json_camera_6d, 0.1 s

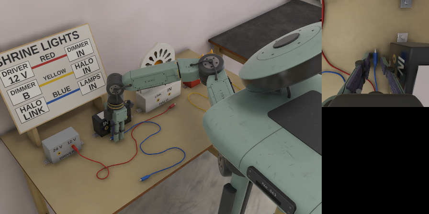R -188 113 1461, -7 80 59, -64 -49 59, 28. Base. Camera 1040, 0 -77 -64
{"arm": {"position": [-0.188, 0.113, 1.461], "rotation": [-0.764, 0.338, -0.550, -0.642, -0.489, 0.591], "gripper": 0.028}, "base": [0.000, 0.000, 0.000]}

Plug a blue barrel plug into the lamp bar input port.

{"arm": {"position": [-0.188, 0.113, 1.461], "rotation": [-0.764, 0.337, -0.550, -0.641, -0.489, 0.591], "gripper": 0.000}, "base": [0.000, 0.000, 0.000]}
